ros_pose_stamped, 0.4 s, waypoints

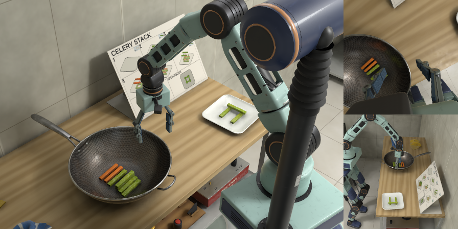R 503 124 131, 0 0 -100, -9 -100 0, 100. Base. Camera -525 738 1204, 64 -43 -64, -56 -83 0
pose: {position: {x: 0.5032, y: 0.1236, z: 0.1312}, orientation: {x: 0.999, y: -0.046, z: -0.001, w: 0.002}}
gripper: {position: 0.1000}
base: {forward: 0.0000, left: 0.0000, turn_left: 0.000}

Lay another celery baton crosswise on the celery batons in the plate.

pose: {position: {x: 0.4896, y: 0.2564, z: 0.0949}, orientation: {x: 0.992, y: 0.129, z: -0.001, w: 0.000}}
